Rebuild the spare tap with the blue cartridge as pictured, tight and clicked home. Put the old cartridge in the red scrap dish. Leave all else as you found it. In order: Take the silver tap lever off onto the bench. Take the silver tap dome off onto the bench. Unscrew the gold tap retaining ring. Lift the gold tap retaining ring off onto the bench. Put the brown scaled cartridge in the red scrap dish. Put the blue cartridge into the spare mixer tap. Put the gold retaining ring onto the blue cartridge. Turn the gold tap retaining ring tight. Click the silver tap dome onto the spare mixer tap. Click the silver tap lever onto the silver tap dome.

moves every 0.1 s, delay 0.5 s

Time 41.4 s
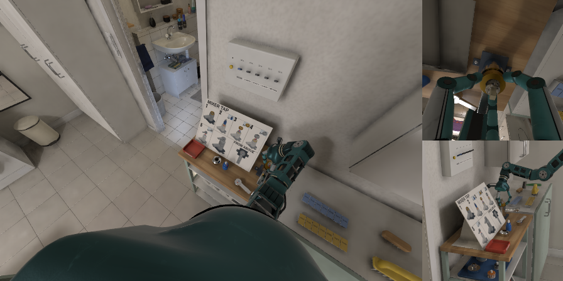C553 R583686340500600500571500429042t500470652i526515652m475514652e549629280

R499500500500501500500t500502499i497498499m503499499
R499500500500502500500t500499500i501500500m499500500
R499499500500509500500t500499500
R500500500500517500500t500498500i501501500m499501500
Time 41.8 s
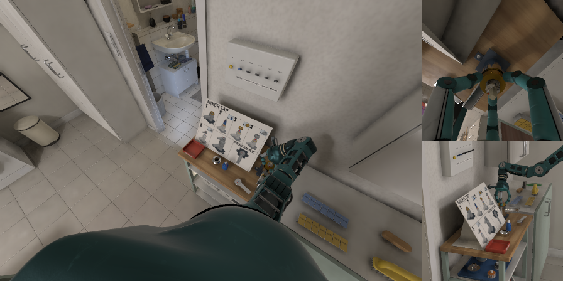C553 R583685340500600500587500451043t500470652i526515652m475515652e552625284

R500500500500530500500t500497500i501501500m498501500
R500500500500541500500t500497500i503502500m496502500
R500500500500545499500t500498500i502501500
R500500500500546499500t500498500i502501500
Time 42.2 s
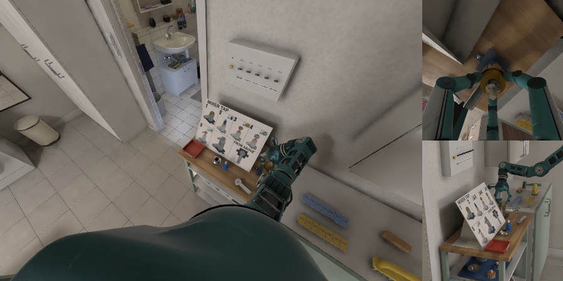C553 R583685340500600500586500449046t500469652i528516652m473515652e552625284

R499500500500547500500t500498501m498501501
R499500500500546500500i501501500
R499500500500546499500m499501500
R500500500500543499500t500499500
